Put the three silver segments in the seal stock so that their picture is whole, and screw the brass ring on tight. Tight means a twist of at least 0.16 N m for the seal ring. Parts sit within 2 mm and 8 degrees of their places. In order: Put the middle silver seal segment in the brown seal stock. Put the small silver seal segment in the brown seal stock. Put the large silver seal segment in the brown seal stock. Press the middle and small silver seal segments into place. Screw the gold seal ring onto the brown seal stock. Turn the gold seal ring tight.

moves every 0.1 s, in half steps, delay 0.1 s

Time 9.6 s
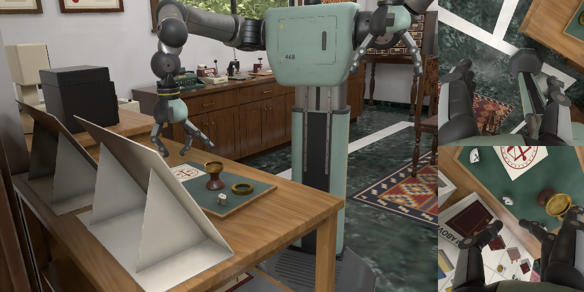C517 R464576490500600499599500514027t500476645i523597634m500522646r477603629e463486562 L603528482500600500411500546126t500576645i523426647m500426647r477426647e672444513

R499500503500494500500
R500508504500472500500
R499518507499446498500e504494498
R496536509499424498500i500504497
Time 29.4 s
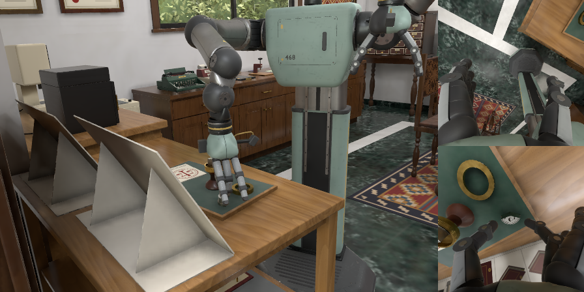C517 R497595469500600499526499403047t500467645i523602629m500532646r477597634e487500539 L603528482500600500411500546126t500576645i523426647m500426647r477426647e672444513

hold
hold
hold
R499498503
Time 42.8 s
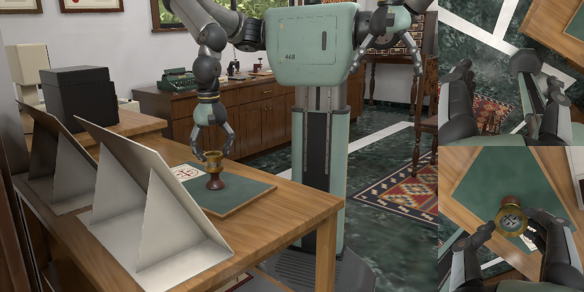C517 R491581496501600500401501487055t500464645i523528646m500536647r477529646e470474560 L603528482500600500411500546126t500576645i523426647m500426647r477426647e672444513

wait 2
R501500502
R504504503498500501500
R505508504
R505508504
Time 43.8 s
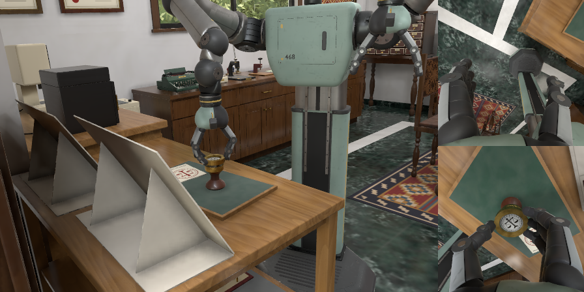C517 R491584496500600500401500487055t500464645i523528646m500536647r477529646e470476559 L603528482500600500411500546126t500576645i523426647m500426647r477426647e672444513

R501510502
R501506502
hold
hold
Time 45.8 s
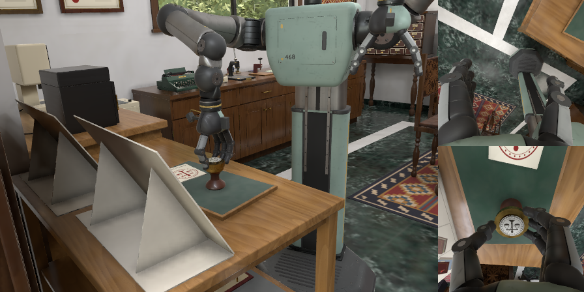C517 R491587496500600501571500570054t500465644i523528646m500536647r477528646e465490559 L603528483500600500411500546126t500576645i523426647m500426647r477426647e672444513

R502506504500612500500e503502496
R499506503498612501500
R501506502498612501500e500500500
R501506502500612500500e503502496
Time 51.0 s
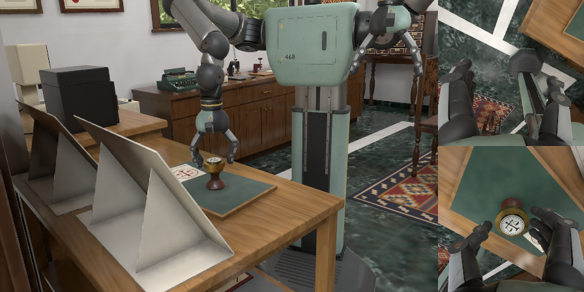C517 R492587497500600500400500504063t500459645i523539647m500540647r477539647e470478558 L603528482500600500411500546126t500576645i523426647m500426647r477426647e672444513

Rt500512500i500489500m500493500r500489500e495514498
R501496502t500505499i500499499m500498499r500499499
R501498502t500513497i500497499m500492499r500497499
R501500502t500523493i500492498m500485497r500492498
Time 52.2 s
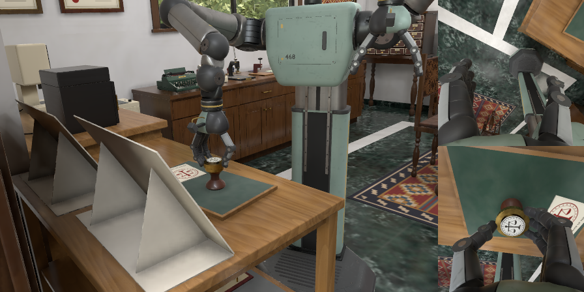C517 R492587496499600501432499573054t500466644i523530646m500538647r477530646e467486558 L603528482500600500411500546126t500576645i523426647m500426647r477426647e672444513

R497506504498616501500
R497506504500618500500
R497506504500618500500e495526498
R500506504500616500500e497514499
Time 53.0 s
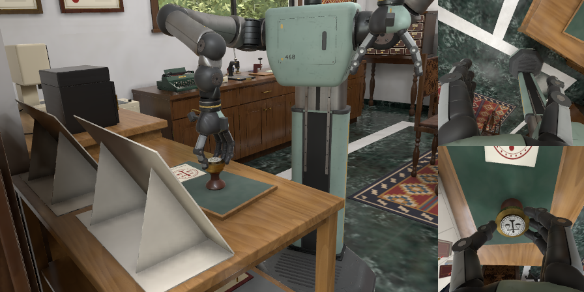C517 R491587496500600501577500564054t500466644i523530646m500538647r477530646e465490559 L603528483500600500411500546126t500576645i523426647m500426647r477426647e672444513

R503506505500616500500e498504501
R502506504500616500500e498504501
R502506504500616500500e503502496
R505506504498618501500e501504497
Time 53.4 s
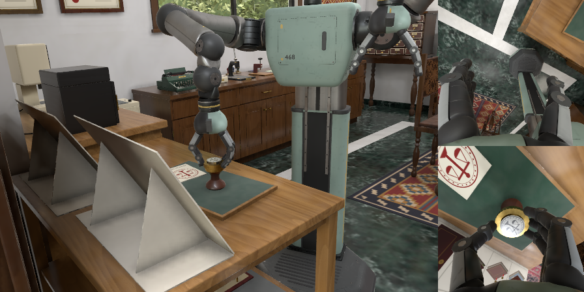C517 R490587497501600500599499483054t500466644i523529646m500538647r477530646e464490560 L603528483500600500411500546126t500576645i523426647m500426647r477426647e672444513

R504506503499618503500e499508498
R504506503500618500500e503504496
R504506503500616500500e503504496
R504506503500618500500e503502496
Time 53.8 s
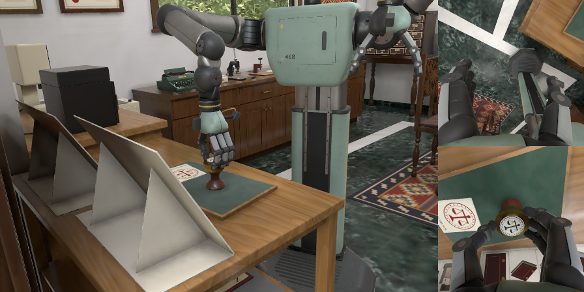C517 R491587497501600499550499414054t500466644i523529646m500538647r477530646e464490560 L603528483500600500411500546126t500576645i523426647m500426647r477426647e672444513

R503506501500610500500
R503506501500570500500
hold
hold
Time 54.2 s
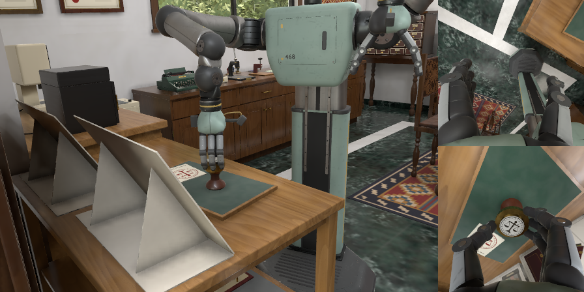C517 R491587497500600499490499401054t500466644i523529646m500538647r477530646e463491561 L603528483500600500411500546126t500576645i523426647m500426647r477426647e672444513

hold
R501504502t500514497i500494499m500489499r500494499
R501502502t500499500i500499500m500499500r500499500
R501500502i500501500m500501500r500501500
R501500502
R501498502t500501500i500502500m500501500r500502500
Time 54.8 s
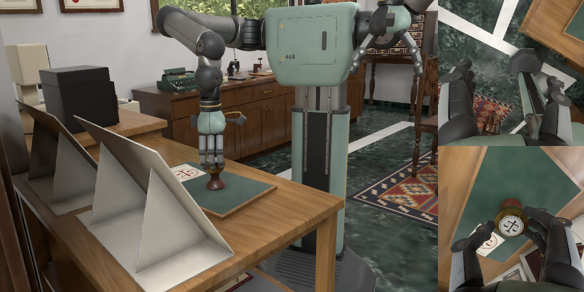C517 R491587497500600499489499401058t500463645i523530646m500539647r477531646e463491561 L603528482500600500411500546126t500576645i523426647m500426647r477426647e672444513

R501496502t500501500m500502500
Rt500496500i500506500m500505500r500506500
R501496502500494500500t500493500i500511500m500507500r500510500
R501498502500452500500t500492500m500505500r500509501e507486496
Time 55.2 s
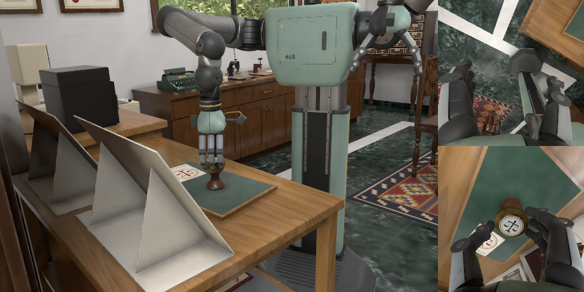C517 R491587497500600499491499400065t500460645i523535646m500543647r477536646e463491561 L603528482500600500411500546126t500576645i523426647m500426647r477426647e672444513

R502498504500408500500t500496500m500502500
R501498502500390500500m500499500
R499498503500386500500i500501501m500498500e514476493
R499498503500384500500m500497500
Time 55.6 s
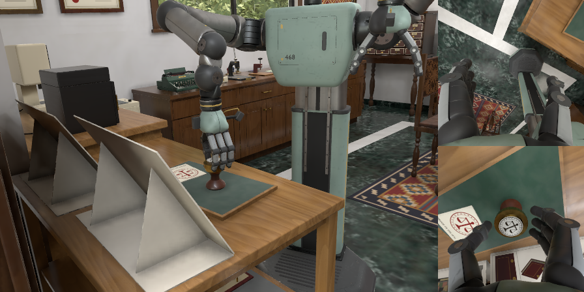C517 R491587497501600500553499416071t500456645i523542646m500545647r477541647e465487560 L603528482500600500411500546126t500576645i523426647m500426647r477426647e672444513

R501498502502384499500e518474491
R501500502502384499500
R501498502500384500500e518476491
R502500504499386498500e511486494
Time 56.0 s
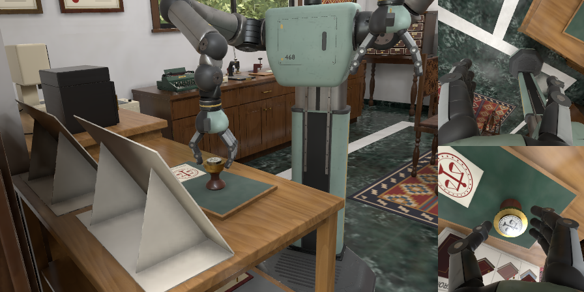C517 R491587497501600501599500486068t500456645i523542647m500542647r477541647e468481559 L603528482500600500411500546126t500576645i523426647m500426647r477426647e672444513

R499498503499384498500e504496498
R498498501500386500500e502508495
R500498500500384500500e502508495
R501500502500384500500
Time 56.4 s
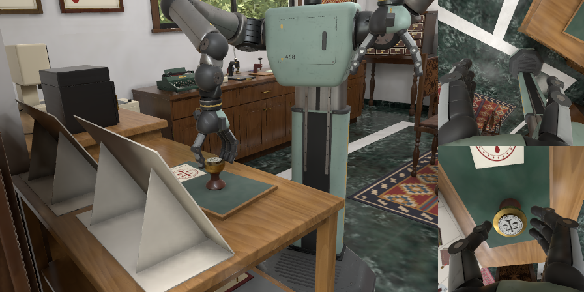C517 R491587496500600501567499574068t500456645i523542647m500542647r477541647e469480558 L603528482500600500411500546126t500576645i523426647m500426647r477426647e672444513

R502498504500384500500e503502496
R501496502500384500500
R499498503499384498500e499506498
R501498502499384498500
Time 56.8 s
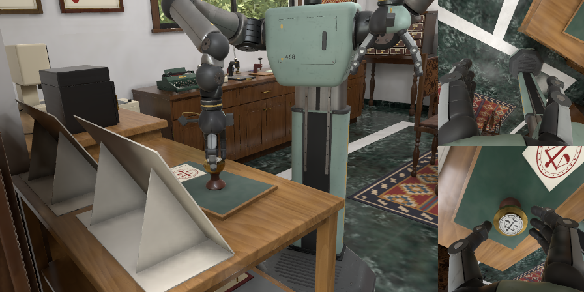C517 R492587496500600501486499599068t500456645i523542647m500542647r477541647e469479558 L603528482500600500411500546126t500576645i523426647m500426647r477426647e672444513

R501500502500386500500e501506497
R501498502500384500500
R499498503500384500500e501502497
R499498503500384500500
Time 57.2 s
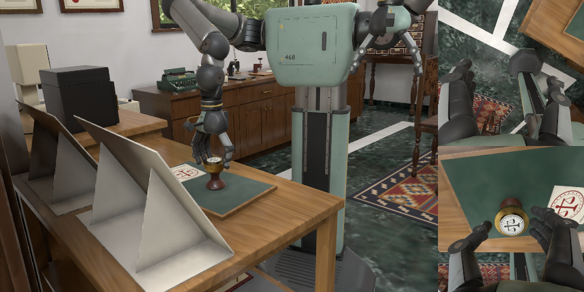C517 R492587496499600500422499562068t500456645i523542647m500542647r477541647e470479558 L603528482500600500411500546126t500576645i523426647m500426647r477426647e672444513

R499500503500392500500e499506498
R501498502500432500500
R499498503500476500500
hold
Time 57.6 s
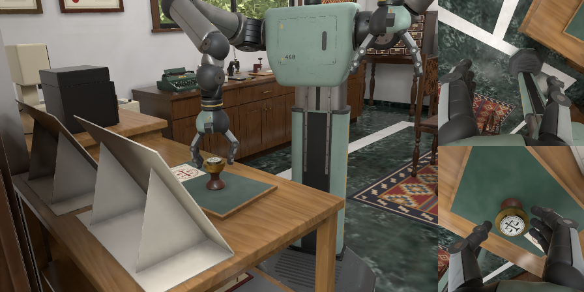C517 R492587496499600500400499505068t500456645i523542647m500542647r477541647e469479558 L603528482500600500411500546126t500576645i523426647m500426647r477426647e672444513

hold
R501500502t500502500i500499500m500498500r500498500
R499500503t500505500i500495500m500495500r500495500
Rt500509500i500492500m500492500r500491500
Rt500511500i500489500m500489500r500489500
Rt500501500i500500499m500499500r500501500
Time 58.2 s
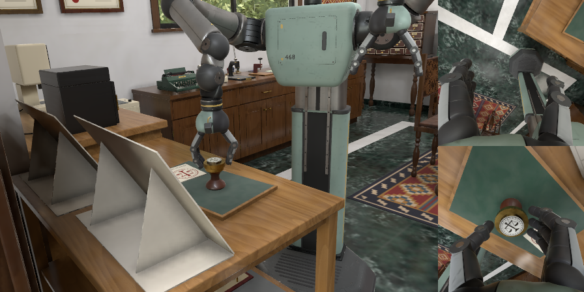C517 R491587496499600500400499505059t500461645i523537647m500538647r477536647e469479558 L603528482500600500411500546126t500576645i523426647m500426647r477426647e672444513

Rt500506499i500499499m500496499r500499499
R501500502t500517496i500495498m500490498r500495498
R501504502t500527492i500488498m500484497r500488497
R499506503t500525493
R497506504500508500500t500527492i500488498m500478496r500487498
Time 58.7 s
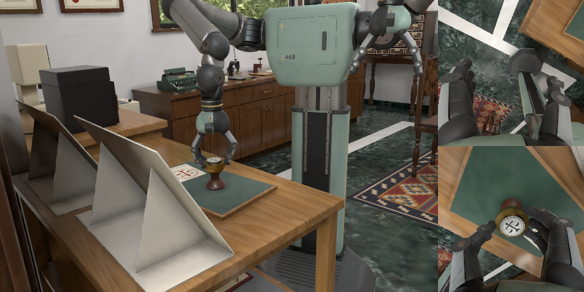C517 R492587496499600500400499505055t500465644i523531645m500539647r477531645e469479558 L603528482500600500411500546126t500576645i523426647m500426647r477426647e672444513

R497506504500548500500m500477496
R496506502500592500500r500487498
R498506501499612498500i500490498
R499506503499618498500
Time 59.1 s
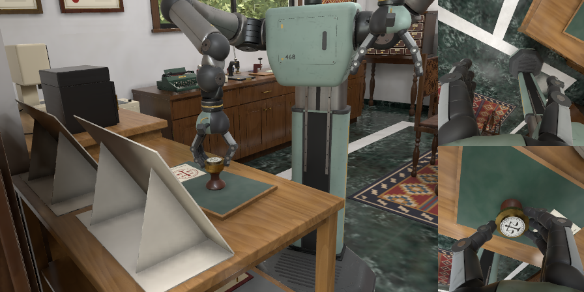C517 R492587496499600500412499548054t500466644i523529645m500538646r477530646e467483558 L603528482500600500411500546126t500576645i523426647m500426647r477426647e672444513

R499506503500618500500
R499506503500618500500
R499506503500618500500
R500506504500618500500e497512499
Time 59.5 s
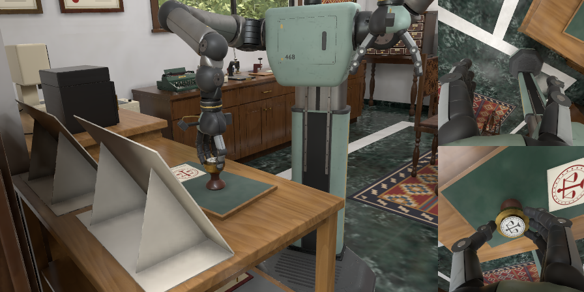C517 R491587496499600501470499595054t500466644i523529645m500538646r477530646e466488559 L603528482500600500411500546126t500576645i523426647m500426647r477426647e672444513

R500506504498618501500e500500500
R500506504498618501500e500502500
R500506504500618500500e496508502
R500506504500618500500e497512499
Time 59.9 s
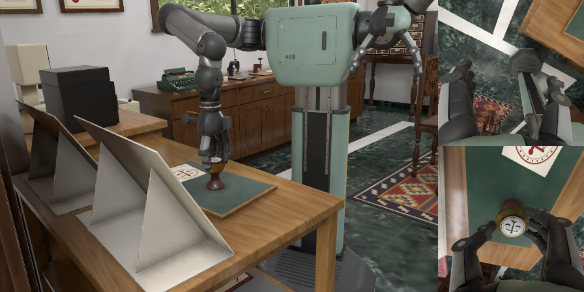C517 R491587496500600501554500584054t500466644i523529645m500538646r477530646e465489559 L603528483500600500411500546126t500576645i523426647m500426647r477426647e672444513

R502506504500618500500e501506497
R502506504498618501500e498504501
R502506504498616501500e500502500
R501506502500616500500
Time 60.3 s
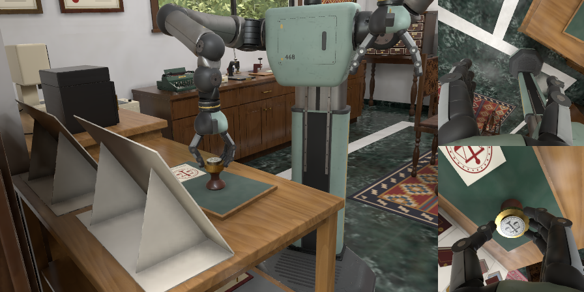C517 R491588497501600500600499502054t500466644i523529645m500538646r477530646e464490560 L603528483500600500411500546126t500576645i523426647m500426647r477426647e672444513

R501506502500618500500e501504497
R501506502501618502500
R503506501501618502500e504498495
R501506502500618500500e504500495
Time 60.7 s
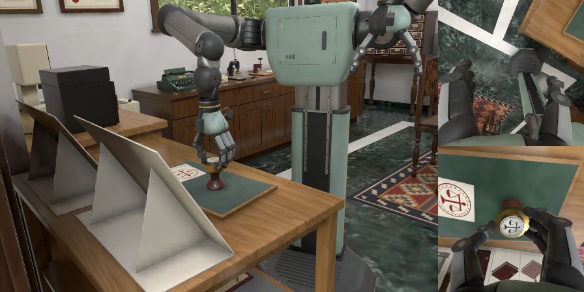C517 R491588497501600500574499433054t500466644i523529645m500538646r477530646e464491560 L603528483500600500411500546126t500576645i523426647m500426647r477426647e672444513

R501506502499616503500e504498495
R501506502501610502500
R500506500500568500500e501508497
R498506501500526500500
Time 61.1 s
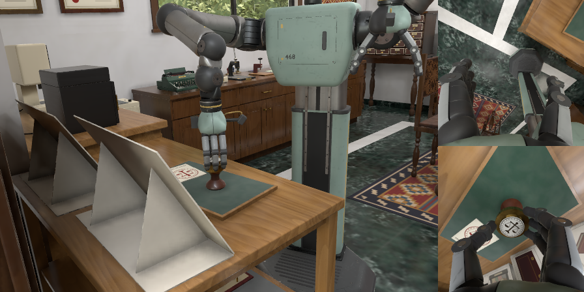C517 R491588497500600499499499400054t500466644i523529645m500538646r477530646e464490560 L603528483500600500411500546126t500576645i523426647m500426647r477426647e672444513

R499504503500506500500
hold
R498506501
Rt500521495i500493499m500484498r500491498
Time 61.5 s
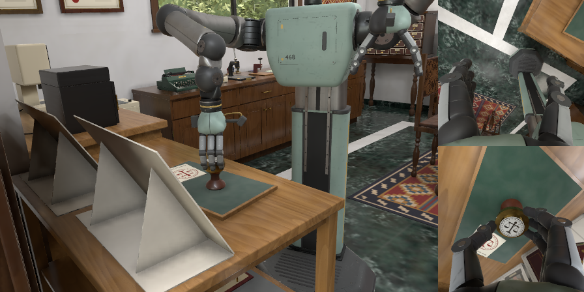C517 R491588497500600499487499401054t500466644i523529645m500538646r477530646e464490561 L603528482500600500411500546126t500576645i523426647m500426647r477426647e672444513

R498504501t500507499i500498500m500494500r500497500
R498502501t500499500i500501500m500501500r500501500
hold
R499500503i500501500m500501500r500501500
R499498503t500501500i500501500m500501500r500501500
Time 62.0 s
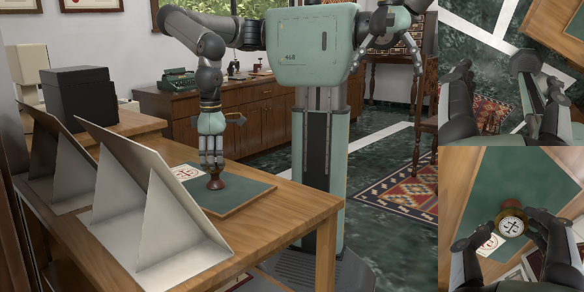C517 R491588497500600499487499401059t500463644i523530646m500539647r477531646e464490560 L603528482500600500411500546126t500576645i523426647m500426647r477426647e672444513

R499496503t500498500i500503500m500503500r500503500
Rt500494500i500510500m500507500r500509500
R501498502500492500500t500492500i500512500m500506500r500509500
R501498502500452500500t500494501i500509501m500503500r500508501
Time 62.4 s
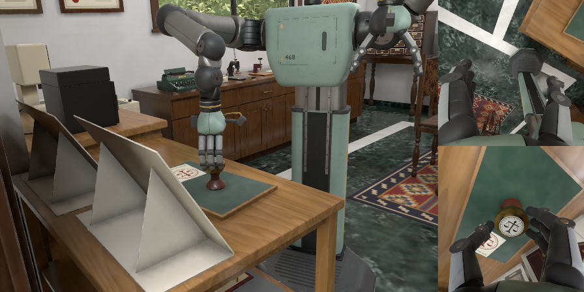C517 R491587497500600499488499401066t500460644i523536646m500543647r477536646e464490561 L603528482500600500411500546126t500576645i523426647m500426647r477426647e672444513

R501498502500410500500t500498501i500504501m500499500
R501498502500390500500e512476493
R499498503500386500500m500497500
R499498503500386500500
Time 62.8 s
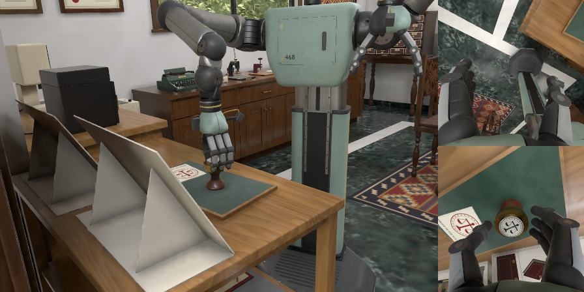C517 R491587497500600500560499420069t500456645i523542647m500544647r477542647e466485560 L603528482500600500411500546126t500576645i523426647m500426647r477426647e672444513

R502500504502384499500e518474491
R501498502502386499500
R500496500500386500500e509488495
R499498503499386498500
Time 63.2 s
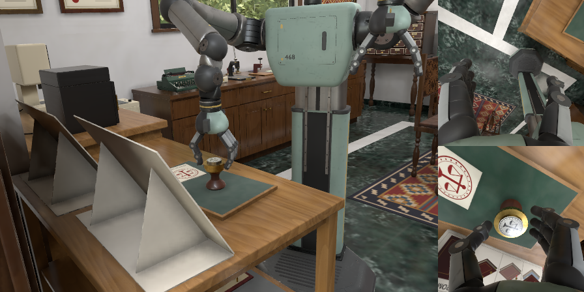C517 R491587497500600501599500483068t500456645i523542647m500542647r477542647e468481559 L603528482500600500411500546126t500576645i523426647m500426647r477426647e672444513

R499500503499384498500e503500496
R499498503500384500500e504500495
R499498503500386500500e501506497
R501498502500386500500
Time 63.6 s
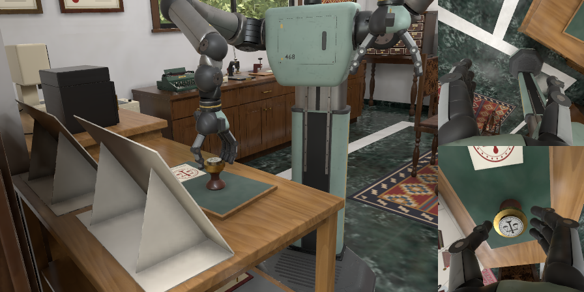C517 R491587497500600501577499564068t500457645i523542647m500542647r477542647e469480559 L603528482500600500411500546126t500576645i523426647m500426647r477426647e672444513

R501498502500386500500e504500495
R501498502500386500500e501504497
R501500502500384500500e501504497
R499498503500384500500e503500496
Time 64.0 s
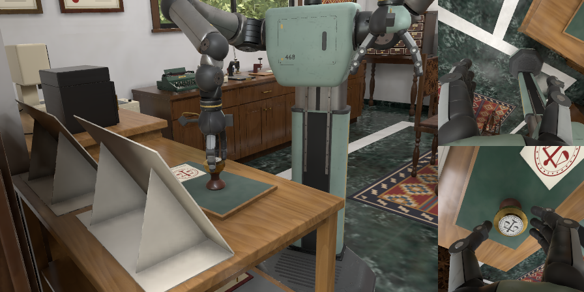C517 R491587497499600501502499600068t500457645i523542647m500542647r477542647e469480558 L603528482500600500411500546126t500576645i523426647m500426647r477426647e672444513

R499498503500386500500e503500496
R501498502502388499500e501504497
R501498502502386499500
R501498502499386498500e500502500
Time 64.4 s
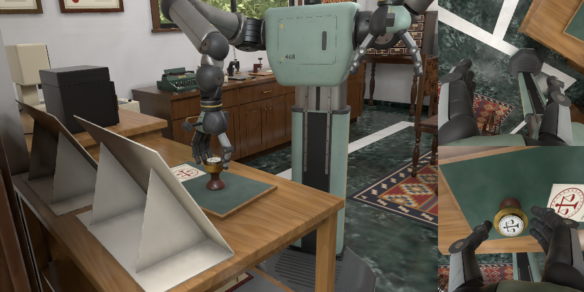C517 R491587496499600501426499567068t500457645i523542647m500542647r477542647e469480558 L603528482500600500411500546126t500576645i523426647m500426647r477426647e672444513

R501498502499392498500
R499498503500432500500
R499498503500476500500
hold
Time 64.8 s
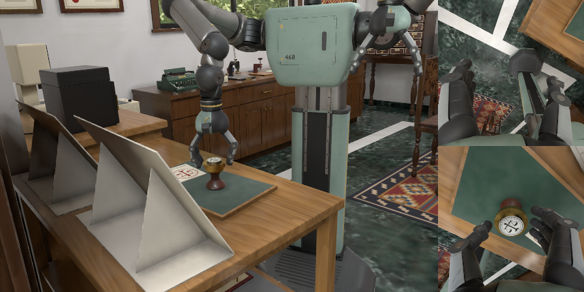C517 R491587496499600500400499510068t500457645i523542647m500542647r477542647e470478558 L603528482500600500411500546126t500576645i523426647m500426647r477426647e672444513

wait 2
Rt500503500i500497500m500497500r500497500
R501500502t500507500i500493500m500493500r500493500
Rt500510500i500490500m500490500r500490500
R501498502t500512500i500488500m500489500r500488500
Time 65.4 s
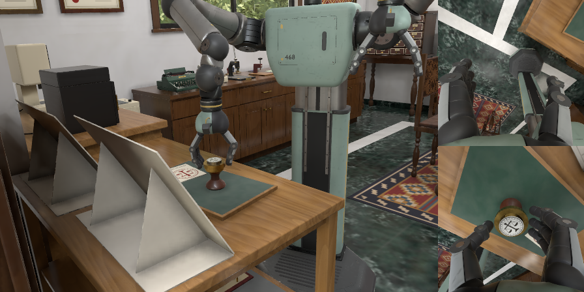C517 R491587496500600500401500510061t500460645i523538647m500539647r477538647e470479558 L603528482500600500411500546126t500576645i523426647m500426647r477426647e672444513

Rt500502500i500501500m500499500r500500499
Rt500511497i500498499m500494499r500498499
R501500502t500521494i500494498m500487497r500494498
R499504503t500526492i500489498m500484497r500490498
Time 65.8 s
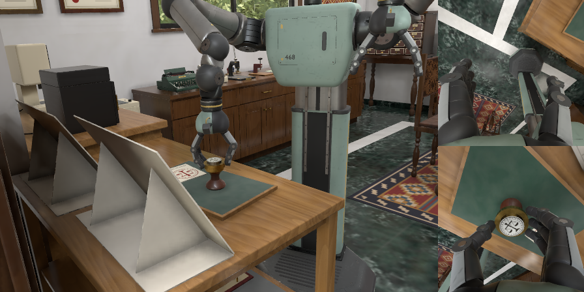C517 R492587496500600500401500510056t500465645i523532646m500539647r477531646e470479558 L603528482500600500411500546126t500576645i523426647m500426647r477426647e672444513

R499506503t500527492i500487498m500478496r500487498
R499506503500508500500t500528492i500487498m500477496r500487498
R499506503500546500500
R498506501500584500500
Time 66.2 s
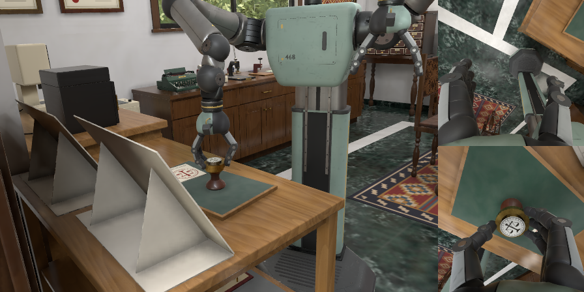C517 R492588496499600500403499524055t500466644i523530646m500538647r477530646e469480558 L603528483500600500411500546126t500576645i523426647m500426647r477426647e672444513

R498506501500602500500r500489498
R496506502500608500500
R496506502500610500500
R497506504498608501500
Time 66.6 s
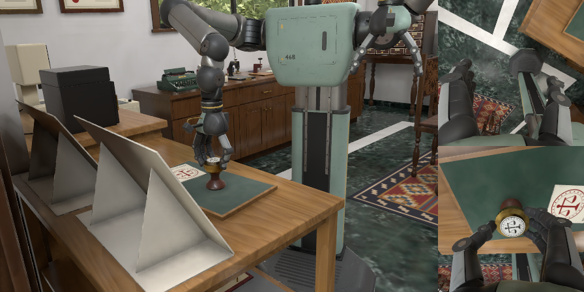C517 R492588496499600501448499585054t500466644i523530646m500538647r477529646e467486558 L603528482500600500411500546126t500576645i523426647m500426647r477426647e672444513

R497506504498608501500
R497506504500608500500
R497506504500608500500e497512499
R498506505500610500500e498504501
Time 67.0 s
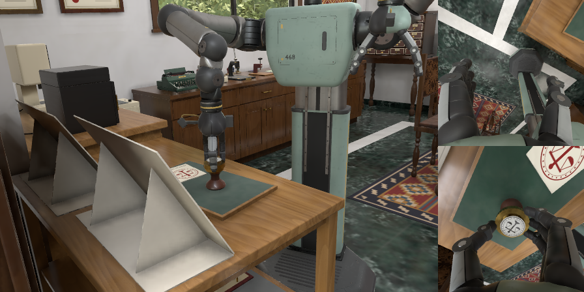C517 R491588496500600501515499599054t500466644i523530646m500538647r477529646e465490559 L603528482500600500411500546126t500576645i523426647m500426647r477426647e672444513

R498506505498608501500e498502501
R498506505500608500500e498504501
R498506505500608500500e496508502
R501506506500608500500e498504501
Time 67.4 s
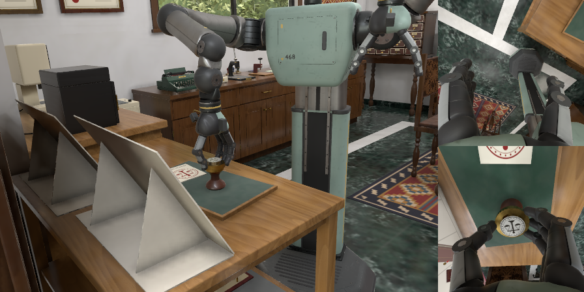C517 R491588496501600501587499549054t500466644i523530646m500538647r477529646e465490559 L603528482500600500411500546126t500576645i523426647m500426647r477426647e672444513

R501506506498608501500
R501506506500608500500e500500500
R501506506500610500500
R503506505501602502500e501508497
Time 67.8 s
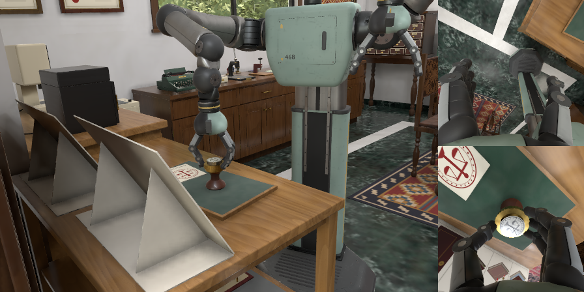C517 R491588496501600500596499472054t500466644i523530646m500538647r477529646e464490560 L603528483500600500411500546126t500576645i523426647m500426647r477426647e672444513

R502506504501564502500
hold
R502506504500504500500
hold
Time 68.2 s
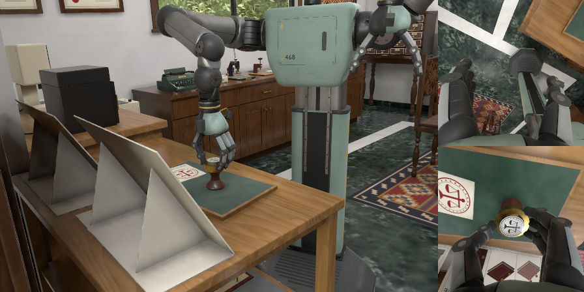C517 R491588497501600500584499446054t500466645i523530646m500538647r477529646e464491560 L603528483500600500411500546126t500576645i523426647m500426647r477426647e672444513

R502506504500502500500
R502508504501514502500
R502510504503526501500
R502510504502530499500
